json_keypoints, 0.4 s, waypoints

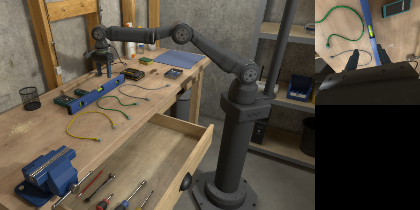R 765 -191 283, 0 -1 -100, 71 -70 1, 54. Camera 812 1052 800, -23 -83 -50, -96 27 0
{"arm": {"points": [764.1, -189.9, 403.1, 738.2, -164.4, 282.8, 791.0, -216.9, 283.4]}}

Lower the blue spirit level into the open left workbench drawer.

{"arm": {"points": [767.5, -197.3, 403.1, 741.4, -171.9, 282.8, 794.2, -224.4, 283.4]}}
